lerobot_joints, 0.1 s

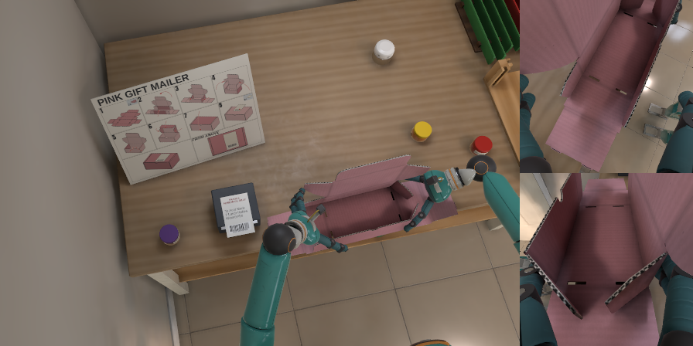R joints 42 39 -13 67 101 -81 9, 534 -186 847, 7 87 -50, 100 -8 1, 126, tips 0 -81 142, 12 62 150, -12 61 147. L joints 53 27 -18 92 65 -87 58, 543 49 922, 18 -62 -77, -96 -29 1, 126, tips 0 92 134, 12 -91 135, -12 -91 136. Torso joints 471. Base. Camera 308 310 2146, 32 -12 -94, -35 -94 0
{"right_j1.pos": 42.2, "right_j2.pos": 38.8, "right_j3.pos": -12.9, "right_j4.pos": 67.3, "right_j5.pos": 101.1, "right_j6.pos": -81.2, "right_j7.pos": 8.6, "right_grip.pos": 100, "right_thumb_x.pos": 0.0, "right_thumb_y.pos": -81.2, "right_thumb_z.pos": 141.9, "right_index_x.pos": 11.5, "right_index_y.pos": 61.6, "right_index_z.pos": 149.9, "right_middle_x.pos": -11.5, "right_middle_y.pos": 61.3, "right_middle_z.pos": 146.9, "left_j1.pos": 53.1, "left_j2.pos": 27.1, "left_j3.pos": -17.6, "left_j4.pos": 91.6, "left_j5.pos": 65.3, "left_j6.pos": -86.5, "left_j7.pos": 58.4, "left_grip.pos": 100, "left_thumb_x.pos": 0.0, "left_thumb_y.pos": 92.2, "left_thumb_z.pos": 134.3, "left_index_x.pos": 11.5, "left_index_y.pos": -91.4, "left_index_z.pos": 135.1, "left_middle_x.pos": -11.5, "left_middle_y.pos": -90.6, "left_middle_z.pos": 135.9, "t1.pos": 470.8, "forward.pos": 0.0, "left.pos": 0.0, "turn_left.pos": 0.0}

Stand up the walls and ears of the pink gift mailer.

{"right_j1.pos": 40.6, "right_j2.pos": 39.2, "right_j3.pos": -12.6, "right_j4.pos": 69.3, "right_j5.pos": 100.6, "right_j6.pos": -80.1, "right_j7.pos": 9.5, "right_grip.pos": 87, "right_thumb_x.pos": 0.0, "right_thumb_y.pos": -64.0, "right_thumb_z.pos": 148.2, "right_index_x.pos": 11.5, "right_index_y.pos": 56.1, "right_index_z.pos": 151.0, "right_middle_x.pos": -11.5, "right_middle_y.pos": 33.4, "right_middle_z.pos": 147.9, "left_j1.pos": 54.3, "left_j2.pos": 28.4, "left_j3.pos": -16.4, "left_j4.pos": 80.8, "left_j5.pos": 74.4, "left_j6.pos": -88.0, "left_j7.pos": 39.7, "left_grip.pos": 100, "left_thumb_x.pos": 0.0, "left_thumb_y.pos": 92.2, "left_thumb_z.pos": 134.5, "left_index_x.pos": 11.5, "left_index_y.pos": -92.4, "left_index_z.pos": 134.7, "left_middle_x.pos": -11.5, "left_middle_y.pos": -89.9, "left_middle_z.pos": 136.4, "t1.pos": 470.5, "forward.pos": -0.1, "left.pos": 0.1, "turn_left.pos": 0.0}
